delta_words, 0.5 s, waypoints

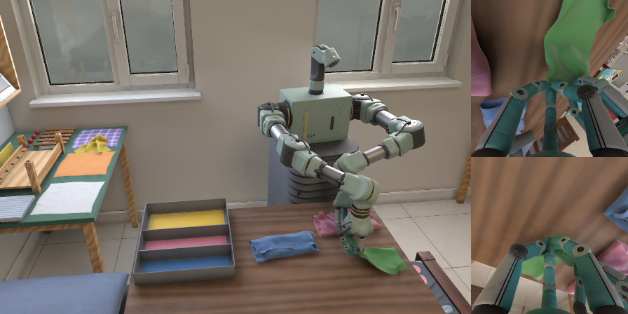R 381 902 1030, 0 100 -1, -11 1 99, 3, tips 0 -7 147, 8 6 147, -10 5 145. L 375 898 1112, -4 84 -54, 82 -28 -50, 3, tips 0 13 147, 7 -4 147, -8 -1 147. Base. Camera 973, -1 47 88, 100 2 0

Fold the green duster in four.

R left 37 down 20 away 3 tipaway 1 ccw 2 open 24t500525482i468480473m527485479 L left 41 down 19 away 3 tipaway 1 tipright 1 close 3t500488494i484509489m517507490 B500500500
